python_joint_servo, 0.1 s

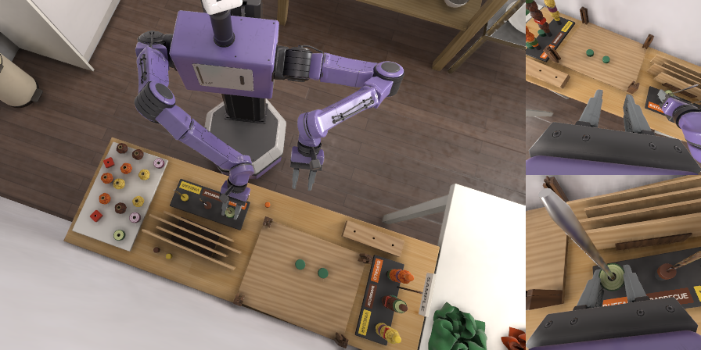R joints 122 -14 48 84 -76 -68 -50, 571 67 63, 66 -14 -74, -21 -98 0, 36. L joints 152 85 53 135 52 92 23, 473 301 249, 67 0 -74, 0 -100 0, 39. Torso joints 700. Base. Camera 701 207 1303, -23 -3 -97, -12 99 0
right.servo_j([2.129, -0.241, 0.834, 1.470, -1.331, -1.183, -0.864])
right.gripper.move(0.036)
left.servo_j([2.656, 1.483, 0.929, 2.351, 0.906, 1.601, 0.405])
left.gripper.move(0.039)
torso.move(0.700)
base.move(0.000, 0.000, 0.000)

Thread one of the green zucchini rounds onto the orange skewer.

right.servo_j([2.129, -0.243, 0.834, 1.469, -1.330, -1.183, -0.863])
right.gripper.move(0.051)
